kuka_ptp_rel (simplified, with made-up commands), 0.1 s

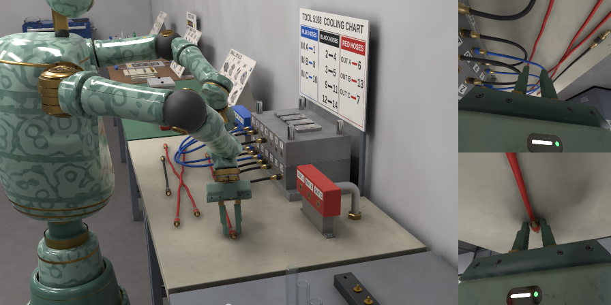R joints 94 42 -123 103 -139 99 -46, 424 -318 17, -4 -44 -90, 99 -10 0, 23. L joints 104 -1 -112 79 -122 115 -51, 461 36 134, 1 42 -91, -100 1 0, 23. Torso joints 357. Base. Camera 129 -1578 656, 22 92 -32, 97 -24 -4

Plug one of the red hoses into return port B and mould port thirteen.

R: PTP_REL {A1 -0.02, A2 0.35, A3 0.15, A4 0.32, A5 -0.10, A6 -0.26, A7 0.21}
R: GRIP(0.2)
L: PTP_REL {A1 0.01, A2 0.01, A3 0.01, A4 0.05, A5 -0.01, A6 0.01, A7 0.04}
